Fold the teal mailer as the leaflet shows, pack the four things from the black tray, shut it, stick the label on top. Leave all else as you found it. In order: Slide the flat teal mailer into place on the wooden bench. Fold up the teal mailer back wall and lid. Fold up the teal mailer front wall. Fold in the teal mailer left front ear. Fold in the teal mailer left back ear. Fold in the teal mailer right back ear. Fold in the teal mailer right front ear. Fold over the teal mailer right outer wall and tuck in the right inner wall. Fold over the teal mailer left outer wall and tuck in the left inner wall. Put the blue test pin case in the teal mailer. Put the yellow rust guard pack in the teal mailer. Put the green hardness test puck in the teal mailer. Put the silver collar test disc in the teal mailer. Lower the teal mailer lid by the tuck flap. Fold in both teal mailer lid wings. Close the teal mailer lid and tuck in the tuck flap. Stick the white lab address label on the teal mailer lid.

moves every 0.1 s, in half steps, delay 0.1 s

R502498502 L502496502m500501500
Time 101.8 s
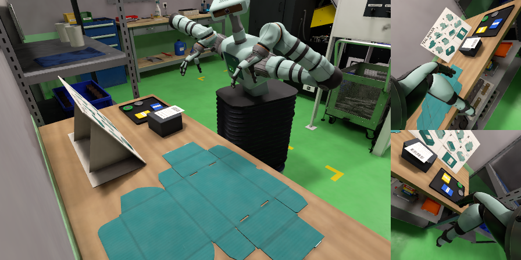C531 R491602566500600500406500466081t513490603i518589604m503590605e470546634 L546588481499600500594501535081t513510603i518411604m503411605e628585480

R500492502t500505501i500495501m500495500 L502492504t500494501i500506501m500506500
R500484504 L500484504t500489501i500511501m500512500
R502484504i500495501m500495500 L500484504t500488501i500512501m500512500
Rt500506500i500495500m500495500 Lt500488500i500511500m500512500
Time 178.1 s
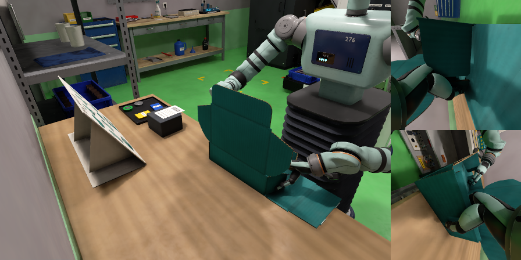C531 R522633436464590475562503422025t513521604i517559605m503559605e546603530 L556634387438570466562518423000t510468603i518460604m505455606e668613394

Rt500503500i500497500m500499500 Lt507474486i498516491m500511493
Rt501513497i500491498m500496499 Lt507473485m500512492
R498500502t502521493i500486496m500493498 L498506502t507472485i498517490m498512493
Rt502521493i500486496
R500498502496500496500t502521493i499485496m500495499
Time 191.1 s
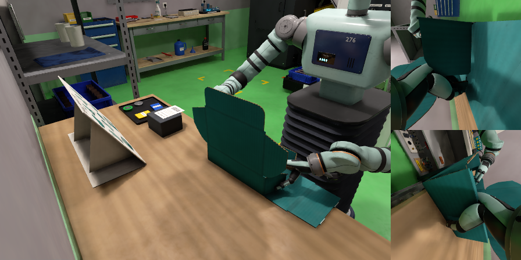C531 R522637437469591472562498422009t512523604i518544604m504546604e547603532 L556633386437569464562517423000t509468603i516459604m504454606e668613394

Ri500507501
Rt500499499i500507501
Rt500502500i500506501
hold
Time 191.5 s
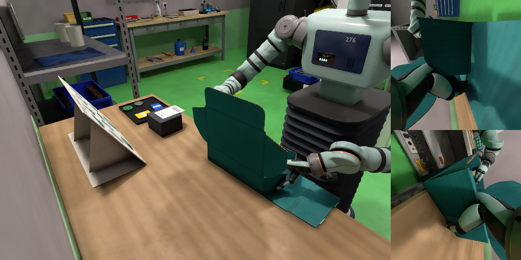C531 R522637437469591473562498421016t512521603i517548604m504550604e547603532 L556634386437569464562517423000t509468603i516459604m504454606e668613394

Ri501505502 L498496502
hold
R497520506i501504502 L498496500
hold
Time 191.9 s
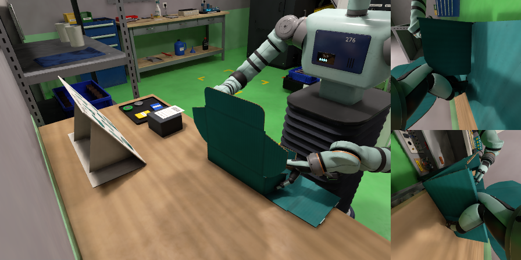C531 R522637437469591472562498422015t512523604i518550604m504550604e547603532 L556633386437569464562517423000t509468603i516459604m504454606e668613394

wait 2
Ri501504502
L496498502
L494496503
L494496503
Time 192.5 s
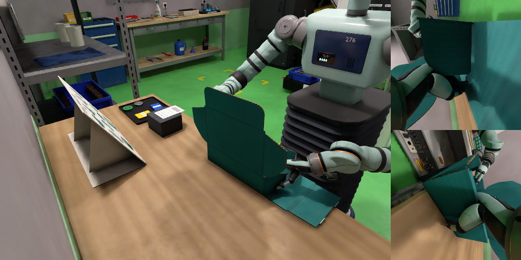C531 R522637437469591472562497422014t512523604i518549605m504550604e547603532 L555633386437568464562517423000t509468603i516459604m504454606e668613394

Ri501504502
hold
hold
L496496502t502492497i500504498m500504498
R496520504t499501500i501505501 L496494502t500499500i500501500m500501500
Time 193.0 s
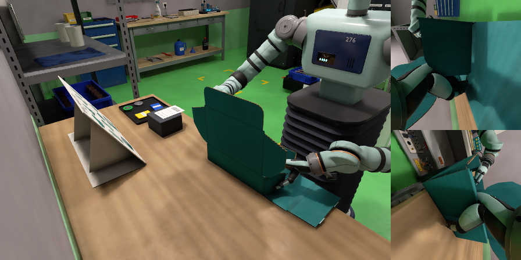C531 R522636437469591471562497422014t512523604i518548605m504550604e547604532 L555633386437569464562517423000t509468603i516459604m504454606e667613394

L498494502t500501500i500499500m500499500
R496518504 L498494502t500501500i500498500m500498500
Rt500502500 L500492502504498498500t500501500i500497500m500497500
L504490502507498491500t500502500i500497500m500497500
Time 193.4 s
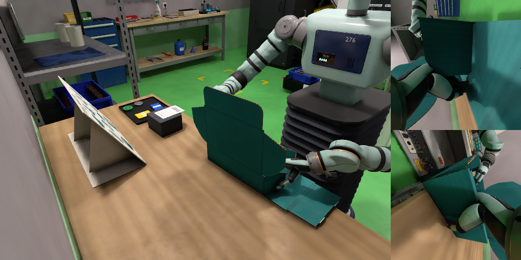C531 R521636437469591471562497422014t512523604i518549605m504550604e547604532 L555632386436568464562517423002t509471604i516458604m503453606e667613394

L510486503512500483500t501508500i500489500m500491499
L513484505520500476500t503513500i500484501m500488499
L517486506524498474500t503517500i501480501m500485499
Ri500505501 L519488510524500474500t502511501m500488500
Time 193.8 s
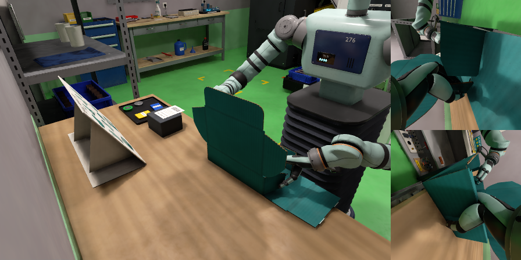C531 R521636437469591472562497422014t512523604i518549605m504550604e547603532 L557630387445579471565518426018t510477604i516448604m503445605e666610389

L524488520524502474500i501492500m500493500
L528490525524502474500t501501500e498484480
Ri500505502 L527494530524502474500t501500500
Rt500502499 L519494534522502478500
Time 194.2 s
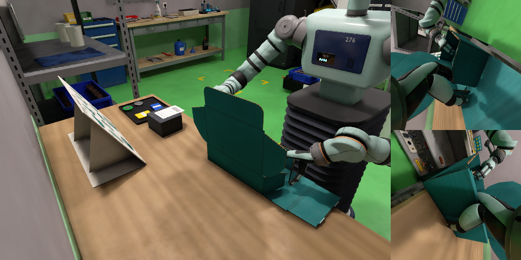C531 R521637437469591472562497422014t512523604i518549604m504550604e547603532 L564628391462592487568518429042t512488605i517434605m503434605e665606384

L500496542515502485500
Ri501505502 L482500548509502489500
L473500553507502491500
L471498557507502493500
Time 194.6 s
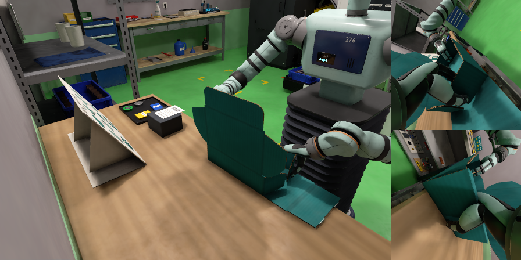C531 R522637437469591472562497422014t512523604i517549605m504550604e547603532 L565628400474597499569517430042t512488605i517434605m503433605e661604383

Rt501503499 L477498552507502493500
L484498546507502493500e473508517
R496518504 L491498529
L497498510
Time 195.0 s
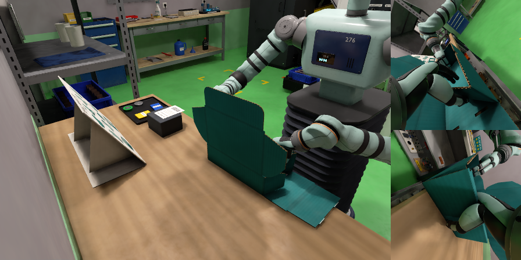C531 R521636437469591472562497422013t512524603i518549605m504550604e547604532 L560628411480598504569517430043t512489605i517434605m503433605e654605385

Rt501504499 Lt501499500
hold
L500498496
L509496469496498502500t501498500
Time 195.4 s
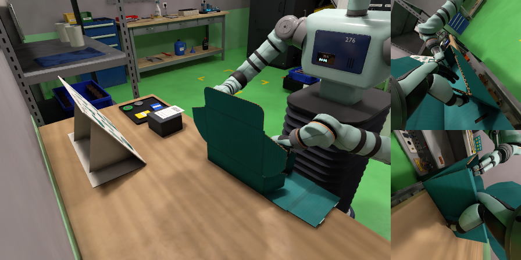C531 R521636437469591472562497422013t512524603i518549605m504550604e547604532 L560628413480598505569518430043t512489605i517434605m503433605e654606386

L519496440491498507500
L521496428489498511500t500499500
Rt500504499 L513496426491498511500
Rt500505499i500506501 L490498433491498507500t500501500
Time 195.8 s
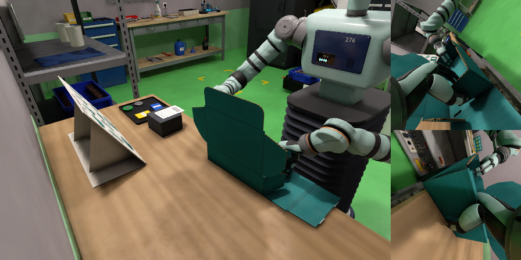C531 R521636437469591472562497422013t512524603i518549605m504550604e547604532 L563628401475597500569518430041t513487605i517434605m503433605e660604383

L465500447493498507500
Rt501505499 L452502478494498505500
L447500511
L448500529e452504521
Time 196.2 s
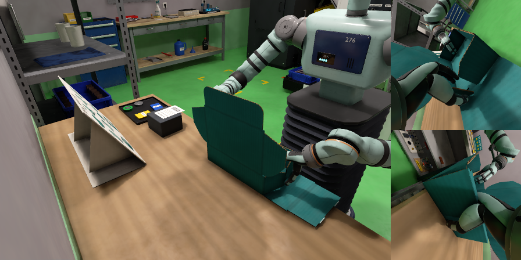C531 R521637437469591472562497422013t512525603i517550604m504550604e547604532 L558628390470595495569518430042t513488605i517434605m503433605e656602381

L451500535
Ri501504502 L453498531
L456498522
L473498515t499499500
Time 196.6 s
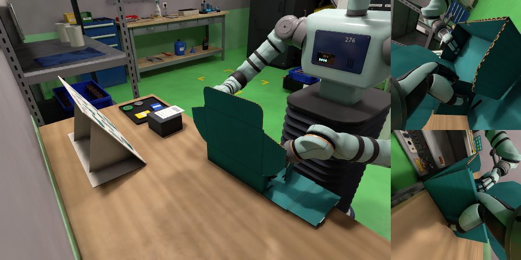C531 R521637437469591472562497422013t512525603i517550604m504550604e547603532 L547628396470595494569517430043t513489605i517434605m503433605e646602385

hold
hold
Lt499498500
Rt501505499
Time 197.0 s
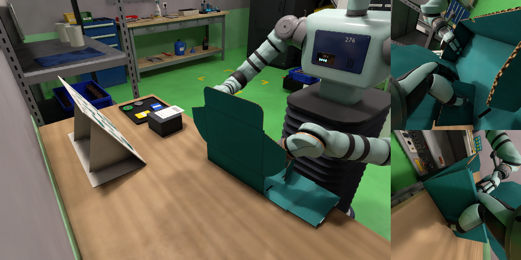C531 R521636437468591472562497422013t512524603i518549605m504550604e547604532 L544628398470595494569517430043t513489605i517434605m503433605e643601386

hold
R496516504t501500500i500514501m500508500 L517488490
R498512504t501499500i500517501m500509501 L552468475502498502500
R498508502t501498501i500518501m499507501 L575450467506496503500
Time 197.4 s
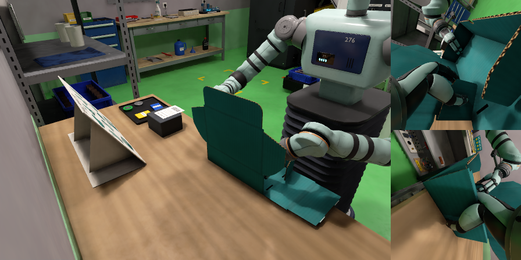C531 R521636437469591472562497422016t513524603i518552604m504554604e547604532 L547626396470595494570518430042t512488605i517434605m503433605e644601385

R500502502t500496501i501516501 L583440468511494505500
R500484504500500500500t499496501i501512501m499501500 L595452467513492507500t501500500e595500481
R499458506503504494500t499497500 L611474464515490511500e616510499
R500428504509508485500i500495500 L621494459519490514500e630512516
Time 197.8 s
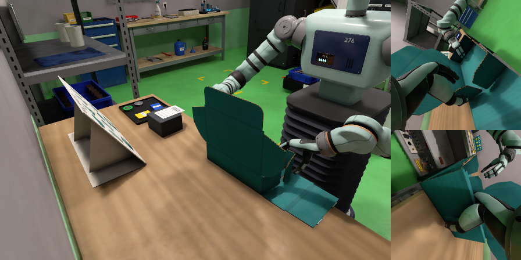C531 R521634437469591473562497421031t513521604i518569606m503559605e546603533 L566616388465594499572527436041t512487605i517434605m503433605e663601379

R502408504512508481500i500491500 L622512454524490518500e628514534
R508408495516510476500t500499500i500491499 L610534452528490523500e606526560
R518424478518512474500 L590562449533488529500e570542580
R528456459516512476500 L566578456529484531500
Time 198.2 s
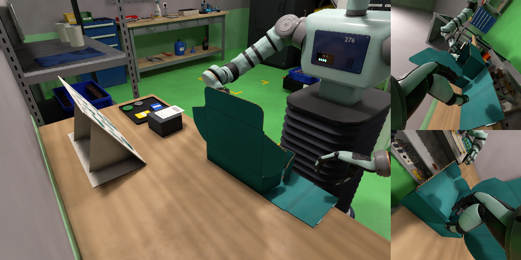C531 R523616437483597485555497416028t512520604i518561605m503559605e537593530 L591621378449585513571550449041t513487605i517434605m503433605e691605387

R543496442514514479500 L542582472523482530500
R543536442512512483500 L518572494514484521500
R529572461509510487500 L497554514505490510500
R514588479507508491500 L482528528
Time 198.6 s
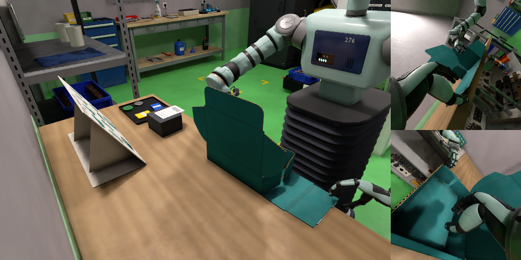C531 R531619425497600497546499411028t512519604i518560605m503559605e535588517 L597637374432571518564569466041t513487605i517434605m503433605e694615403

R503582492504504496500 L475500534500498500500
R500568500500502500500 L471466535
R502550502500502500500 L469432531
R502530502 L462412528500502500500
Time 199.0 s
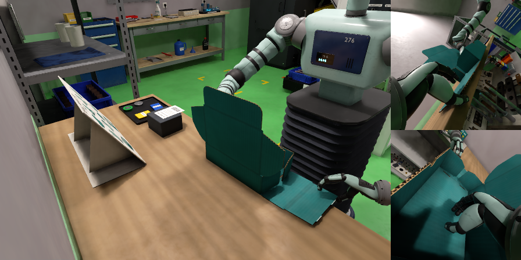C531 R532636423500600500543500410028t512519604i518560605m503559605e541595513 L591634380432571517564569467042t513488605i517434605m503433605e692617408

R500512502m500501500 L454408526500506500500
Rt501503500i500499500m500499500 L444414525500512500500
R498512504t501509499i499495500m500498500 L434424524502514500500
Rt502514497i499492499m500496499 L430438527500514500500t499499500
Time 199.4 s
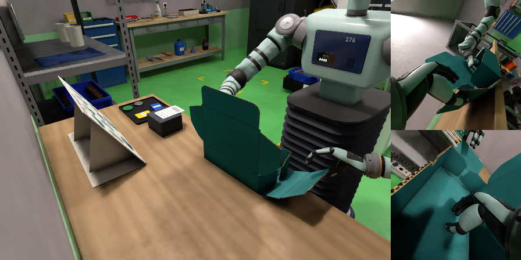C531 R533637423500600500543500410028t512518604i518560605m503558605e542595512 L581615386434572521562569463044t513490605i517434605m503433605e688614399

Rt502515497i499492498 L430452529498510500500
Rt501509498i500493499m500499500 L435464530498508498500t499498499
Rt499490502i500503501m500504501 L437474532498508498500t499497499e434494486
Ri500505502m500506502 L452484527498506498500e449498497
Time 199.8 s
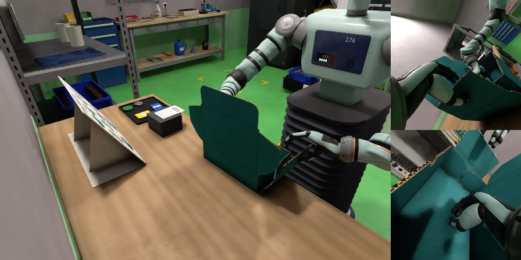C531 R533637422501600499543499410011t514531602i517555604m503555604e542596512 L566606392436573526560568457043t513490604i517434605m503433605e674611390

Ri500506502m500507502 L479492514t500497500
Rt499491502i500506502
Rt499491501m500505501
Rt500492501i501506501
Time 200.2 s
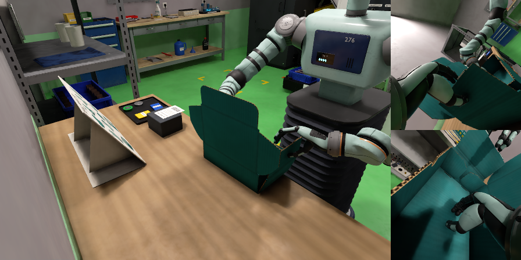C531 R532637423501600499543499410023t513523604i517558605m503559605e542596512 L561604395437573526560567456042t512488604i517434605m503433605e668610389

Rt500492501
Rt500493501i501507501 L502498496
L515496466502494502500
Rt499492502m500502501 L528498435502490504500t500499501
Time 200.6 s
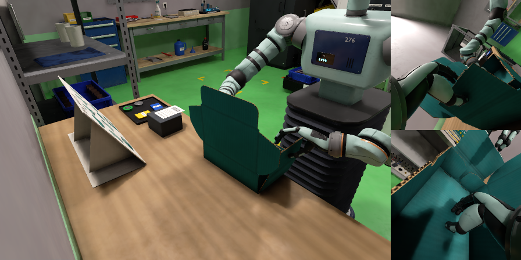C531 R532637423501600499543499410026t513521604i518558605m504561605e542596512 L562604393437573526560567456041t512488604i517434605m503433605e668610389

Ri500507501 L539514424502492504500
Ri500507501 L547532425502492502500
Rt499492501i500506501m500501501 L552540431504496500500
L554542437506502497500t500500499
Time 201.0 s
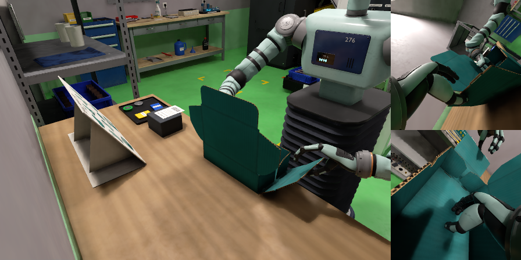C531 R533637423500600500543500410029t513520605i518561606m504561605e542596512 L572609376434571524561569462041t512487605i517434605m503433605e675609388

Ri500504501m500500501 L557546440511512493500t500501499
L555544449515516491500
Rt500492501i500503501m500499501 L533526471509512493500t500501500
Ri500503500 L509508493
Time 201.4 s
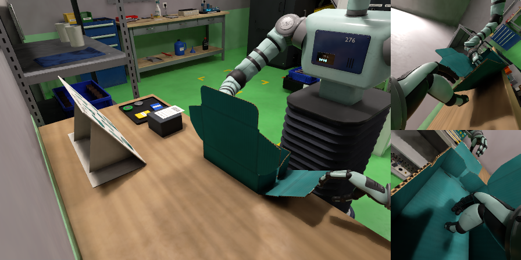C531 R533637423500600499543499410029t513519605i518561606m504561606e542596512 L584619364439571536561570463042t512488604i517434605m503433605e679606385

hold
hold
Rm500499500
Ri500501500m500499500
Ri500499500m500500499 L491504495t500499500i500501500m500501500
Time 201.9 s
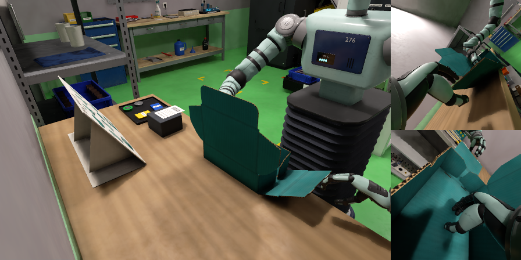C531 R533637423500600499543499410031t513518605i518563606m504560606e542596512 L584620364440571537561570462042t512488604i517434605m503433605e678606384

R497516508 L480518480
Rt499494500i500498500 L474524482
R497518508i500497499 L472520501
L470504521
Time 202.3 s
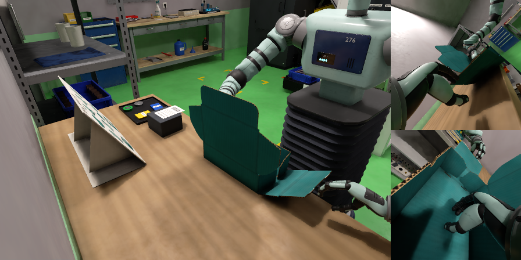C531 R533637423500600500543500410031t513518605i518563606m504560605e542596512 L581623361440571537561570462041t512487604i517434605m503434605e673605383

R497518508i500496500 L465478537
Rt500496501 L456458550500502498500
L447448559500506500500
Rt500500501i500498500 L442446564500510500500
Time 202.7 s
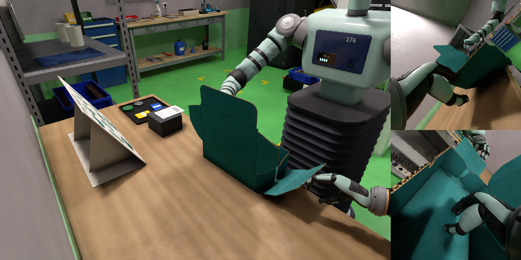C531 R533637423500600500543500410033t512515604i517560605m504560605e542595512 L574619367440571537560570462040t512487604i517435605m503434605e670606384

Rt500501501 L440452564500512500500
L441464562500514502500
Rt500501500 L447480559502512500500
Rt500501500 L457496552500510498500
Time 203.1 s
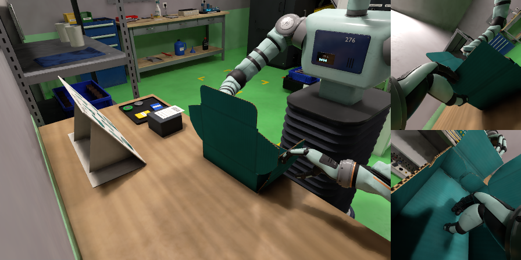C531 R533637423500600500543500410031t513516605i518560605m504560605e542595512 L561610381443571542556571457040t512487604i517435605m503435605e661605384

Rt500502500 L470512545498508498500
Rt500503500 L482522540496506496500i501499500
L491526533493506495500
Rt500504500i500497500 L494528527493508491500i501498501
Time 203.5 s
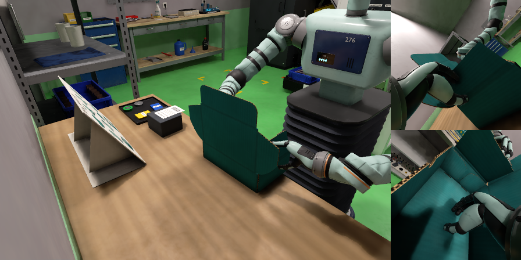C531 R533637423500600500543500410031t513516605i518560605m504560605e542595512 L554612391448572545555569453040t512487604i517435605m503435605e655606386

L494528521491510489500
Rt500505499 L493520511491508491500
Rt500506499 L497510506
Li500502500
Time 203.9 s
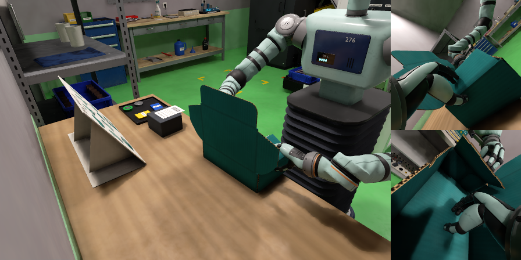C531 R533637423500600500543500410031t513516605i518560606m504560605e542595512 L554618395455578544556563446042t512487604i518432606m503434605e652605386

Rt500507499
Ri500496499 Li500502499
Rt500507499 L496502502493500495500t500495500i500506499m500505500
Rt500508499 L494504505484502483500
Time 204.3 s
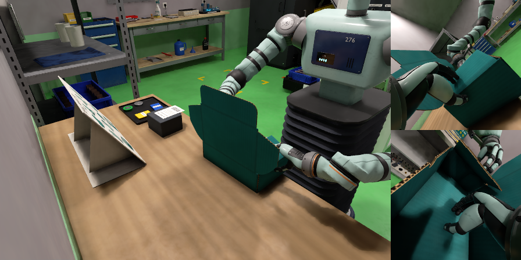C531 R532637423501600500543499410031t513516605i518561606m504560605e542596512 L554618396456578543556562445041t512487604i518433606m503434605e652605386

L492508505478502478500i500505500
Rt500508499 L494512503478500478500t501500500i499500500m500501500
L496514502480500478500t501492498i499505499m500504499
Rt500509499i500496500 L496518502480500480500t502481495i499512497m500508498
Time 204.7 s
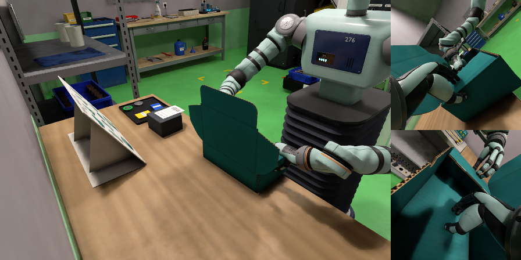C531 R532637423500600500543500410030t513517604i518560605m504560605e542595512 L553620396468589532563545437033t513483604i518438605m503436605e650601382

L496522502480500482500
L496524502480500484500t500492499i500507499m501505499
Rt500509499i500496500 L496528504477500488500t500498501i500503500m500503500
L497528506474500496500t500499501
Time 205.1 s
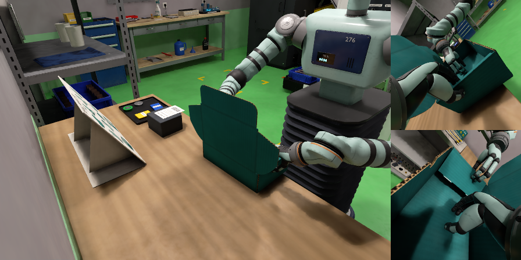C531 R532637423500600500543500410029t512518604i518560605m504560605e542595512 L553624396480596518568526432019t513474602i517443604m503441604e647596379

L497522506470500505500t501495499i500504500m500502500
Rt500508499 L499518506469500509500t501491498i500506499m500503500
L501518506469502509500t501494499i500504500m500502500
L499518506469502511500t501497500i500501500
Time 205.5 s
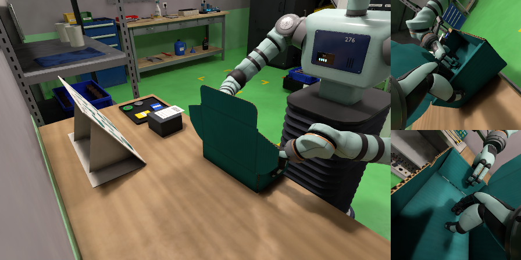C531 R532637423501600500543499410027t512520604i518559606m504560605e542596512 L553629396479598496568512428019t513476604i517444604m503443604e648597379

L499518506469502511500t501499500m500499500
L499518506469502509500t501499500i500501500
Rt501506499 L498514504475500508500t501499500i500501500m500499501
Ri500496499 Lt501499500m500499501
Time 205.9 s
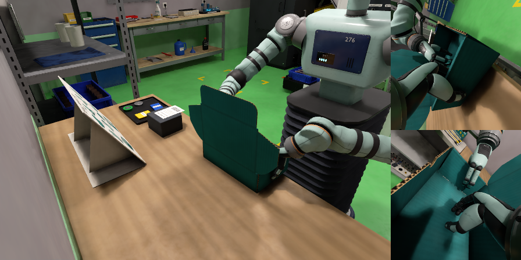C531 R532637423501600500543499410027t512520604i518560606m504560605e542596512 L552632397471592473567499426023t513478604i517442605m503442605e650600381

Rt501505499 Lt501499500i501501500
Lt501499500
hold
Lt501491498i500506499m500502499
Rt501504500 L502502498t502480494i499513497m500506498
Lt503475491i499517495m501508497
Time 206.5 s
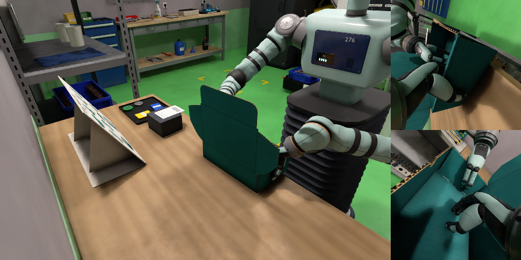C531 R532637423500600500543500410027t513520604i518559605m504560605e542596512 L552632397470590468567497426025t513479604i518441605m503441605e651601382

Lt503475491i499519494m501509497
Rt501503500 Lt503475490
L502500500502500502500t503474490i500519494
L502500498505500506500t504473489
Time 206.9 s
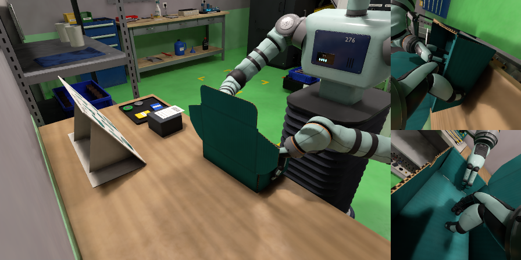C531 R532637423500600500543500410027t513520604i518559605m504560605e542595512 L552633397469590468567497426020t513476604i517443605m504444605e651601382

L502502498509500507500t504473488i500519493m500509497e513512509
Rt501503500i500497500 L504502498509500507500
Rt501502500 L504500498509500509500t504473487i500518493
L502500500511500509500t505472487i500519493m500509497
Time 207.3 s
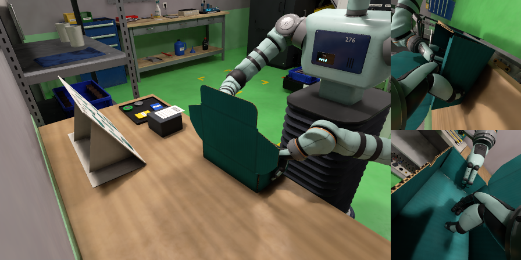C531 R532637423500600500543500410027t513520604i518559605m504560605e542595512 L553633396465590473567504426013t513472603i517447604m504446604e654603383

L500498500511500509500
L500498502509500507500t505475488m500506498
Ri500499500
L498502502498500498500i500515493
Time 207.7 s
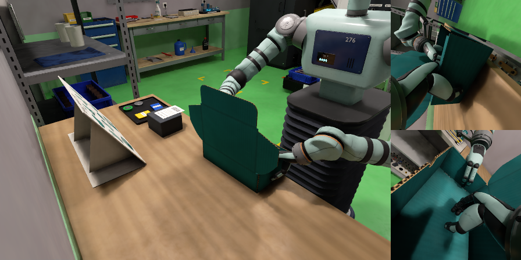C531 R532637423500600500543500410027t513519604i518558605m504560605e542595512 L554633395460589479567513427004t512468602i517452603m503450603e657604383

Ri500499500 L498504502495500494500
Ri500499500 L498504502495502494500
hold
Ri499499500 L500506504
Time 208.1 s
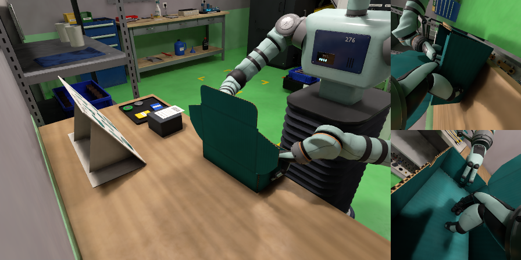C531 R532637423500600500543500410027t513520604i518559605m504560605e542595512 L554633395462589476567509426004t513468602i523453603m503450603e656603383

Rt500502500 L500506504500500500500
Rt501501500i499500500 Lt506475487
Rt501501500
L500506502500502496500t506479490i494512494
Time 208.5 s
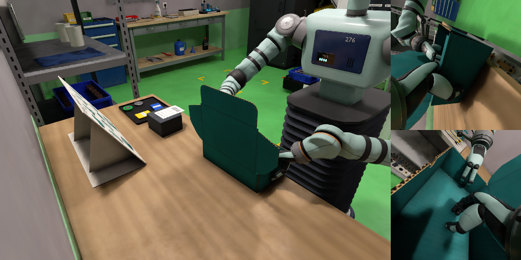C531 R533637423500600500543500410027t512520604i517559605m504560605e542595512 L554633395462589476567509427004t513468602i523453603m503450603e656603383

L500506504495502494500t505482492i494511495m500504498
L500510504493500495500t505484493i495510496
L498514502495500494500t506486494i497509496m501503498
Ri501500500 L498518502t506487495i498508497
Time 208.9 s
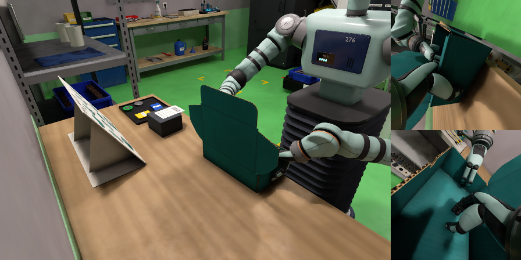C531 R533637423500600500543500410027t512520604i517559605m504560605e542595512 L554633395464589473567505426004t512468602i519452604m503450603e655603383

Rt502500500 L500522502i499507497
Rt502500501 L500524500t506487496i499506498m500502500
L500526500t502488496i500506498m499501501
Rt502499501 L500526500
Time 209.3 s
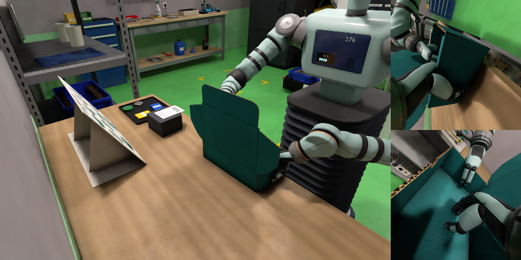C531 R532637423500600500543500410027t513520604i518559605m504560605e542595512 L554635395465590472567504426005t513469603i517452603m504451603e655603383

Lm500501500
Rt502498501i500500501 Li500505498
Lt503488496
Rt502497501
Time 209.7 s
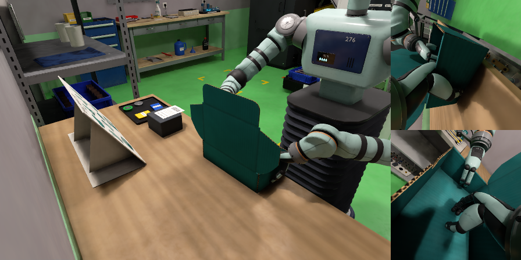C531 R533637423500600500543500410026t512520604i518559605m504560605e542595511 L554635395466590473568503426005t511469603i518452603m504450604e654603383

R499496506t503491500i500507500m500505500 L498520498t504480491i499510496m500504498
R497458510498500500500t503484500i500515500m500511501 L498516498t505475487i499514494m500506497
R493412515496500498500t501481499i500519499m500515500e476478522 L500514500t506473486i499516493m500507497
R493388529494498497500t498483499i500517499m500517500 L500510500
